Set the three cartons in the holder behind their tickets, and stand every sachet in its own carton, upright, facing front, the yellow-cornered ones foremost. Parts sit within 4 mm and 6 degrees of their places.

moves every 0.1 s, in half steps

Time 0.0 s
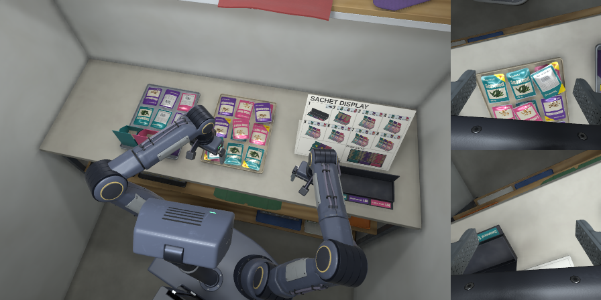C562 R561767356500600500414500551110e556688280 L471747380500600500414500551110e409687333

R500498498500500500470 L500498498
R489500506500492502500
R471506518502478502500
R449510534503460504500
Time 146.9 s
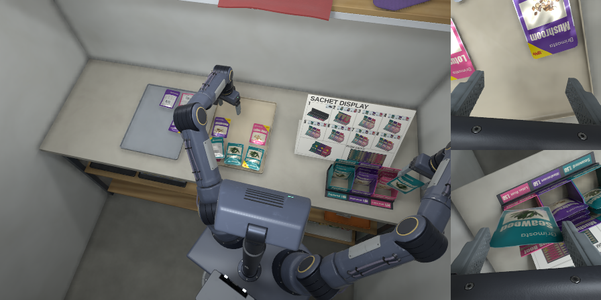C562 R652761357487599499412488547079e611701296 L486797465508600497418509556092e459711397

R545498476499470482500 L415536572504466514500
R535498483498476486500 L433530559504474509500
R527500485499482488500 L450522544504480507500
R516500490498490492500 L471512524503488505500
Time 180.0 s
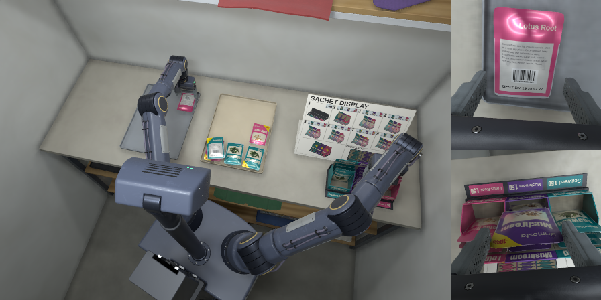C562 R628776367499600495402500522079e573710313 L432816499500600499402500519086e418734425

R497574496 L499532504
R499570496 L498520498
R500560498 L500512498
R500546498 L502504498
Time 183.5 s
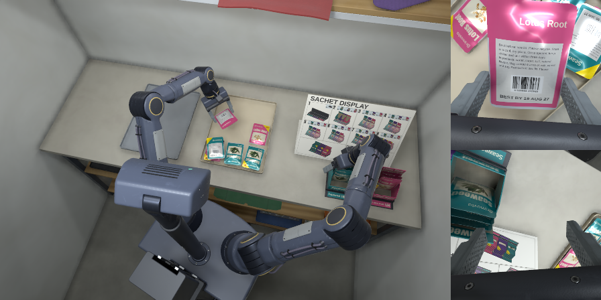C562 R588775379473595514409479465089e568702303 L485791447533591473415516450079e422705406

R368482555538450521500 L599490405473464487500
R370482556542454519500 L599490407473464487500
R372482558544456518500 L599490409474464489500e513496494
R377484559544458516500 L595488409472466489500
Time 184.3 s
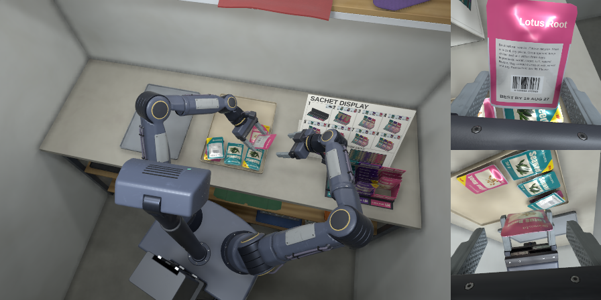C562 R541769401440572535448498414089e571705305 L522787412560572465449501414079e429702402

L508498490
R498498500 L500498498500500498500
hold
hold
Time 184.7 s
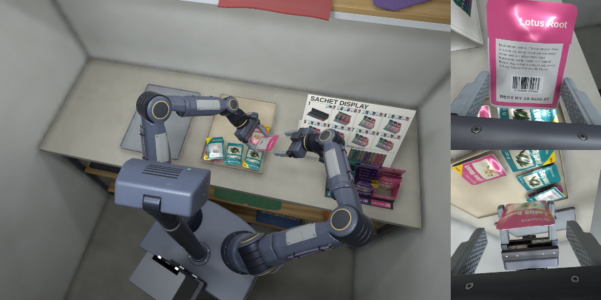C562 R540769402438570535450500414089e572706306 L524787411561571464450500414079e429702402

R487514506
R476528513
R472530513500498498500
R476524513
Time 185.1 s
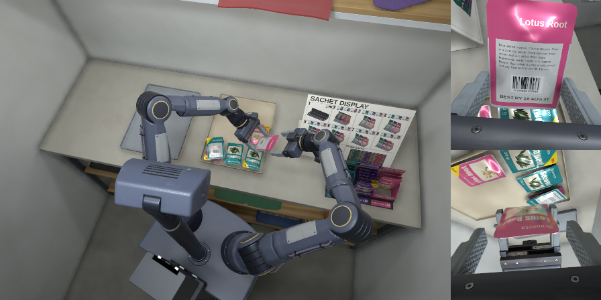C562 R536773404438571535450500413089e573708309 L524787411561571465450500414079e429702402

R483516509
R491510504500500500488
R494504501
hold
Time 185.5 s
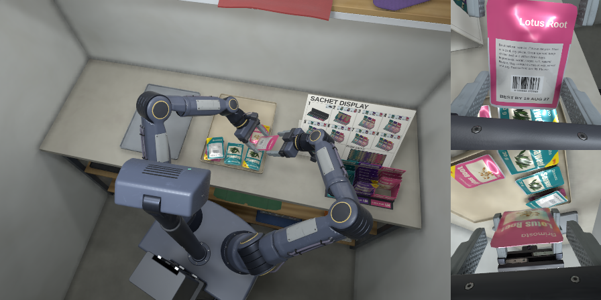C562 R534776406438571535451499413089e573709311 L524787411561571465450500414079e429702402

hold
hold
hold
L498498498500500500513
hold
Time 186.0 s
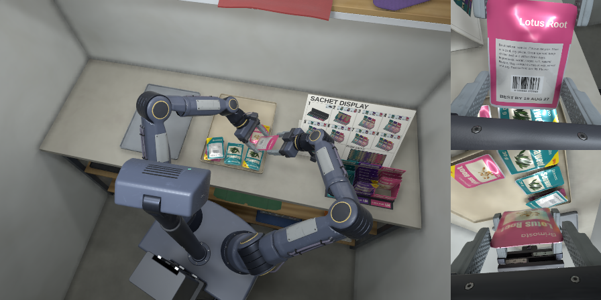C562 R534776406438571535451499413079e573709311 L524787411561571465450500414082e429702402

hold
hold
R501494496 L496496501
R518478485500502500500 L487484506
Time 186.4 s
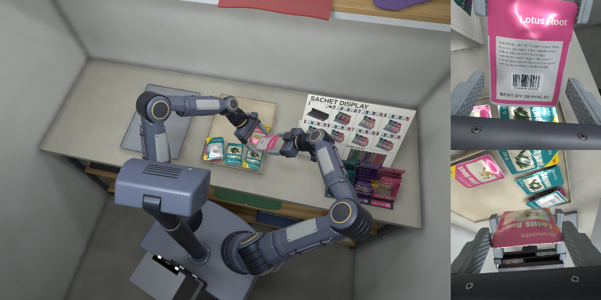C562 R534775405438571535451499413079e573709311 L523787412561571464450500414092e429702402

R542460472498504500500 L476474513502502500500
R568454449489512498500 L477478516512510500500
R587460429479520498500 L485492519526520499500
R599470419471528497500 L499510514536530499500
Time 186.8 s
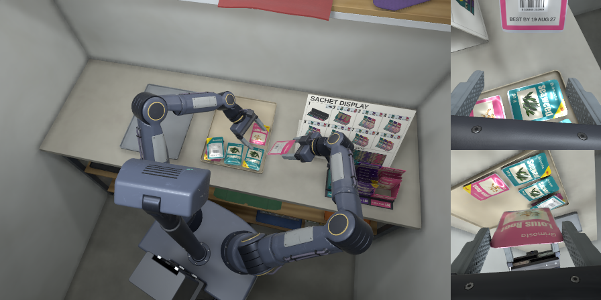C562 R550767394443575534441492420079e569703301 L519784416558575468441511420092e427700400

R605480416467532496500 L508524511541536501500
R606486414464536494500 L512532510541538503500
R606488414464538492500 L512530510540540505500
R607492416466540490500 L512528510538542507500
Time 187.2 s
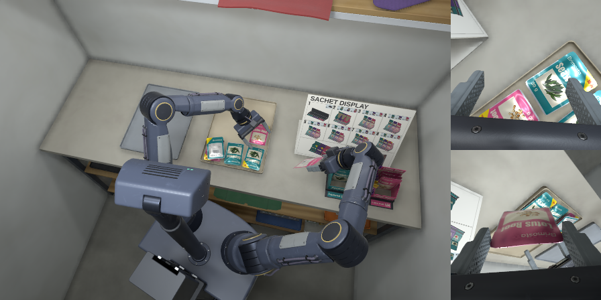C562 R573764376456585527421477443079e562698293 L522790418547585476421529447092e433701401

R611494417466542490500 L510530510536544510500
R614494414465546488500e503502491 L508530511535546514500
R613494416467546488500 L508526509531544515500
R617496416469548485500 L508524509530546517500
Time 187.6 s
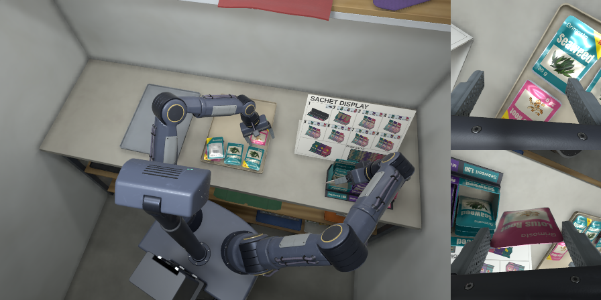C562 R598762358471594518406475478079e561697291 L524797420532594485406530484092e442703401

R614496420471546485500 L506524511528548517500
R617496420470548483500 L506522511526550520500
R614496424474548482500 L504520511522548520500
R611498427476548480500 L504518509518546521500
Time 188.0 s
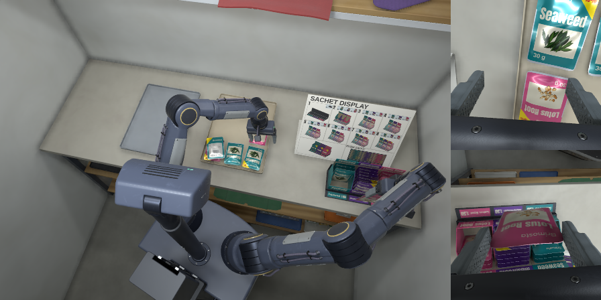C562 R623762341487599506402486517079e565700293 L526802423513599494404514524092e452706400

R602498433478544482500 L501516508516540519500
R585498444483536483500 L499512506511534518500
R560498461489526486500 L499508506507526515500
R529498480494514491500 L497504505503514508500
